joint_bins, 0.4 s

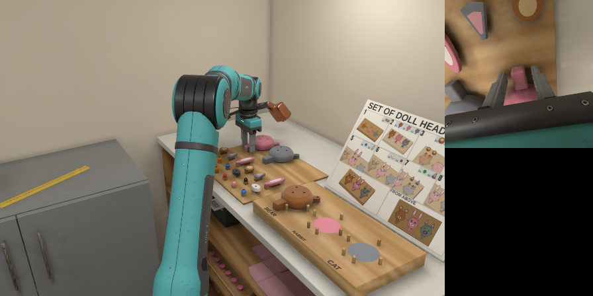R joints -57 25 83 0 72 47, 514 699 29, 0 0 -100, -17 99 0, 42. Base. Camera -10 -617 666, 28 87 -41, 95 -32 -3

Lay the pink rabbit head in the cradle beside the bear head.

128 128 128 128 128 128 81 128 128 128
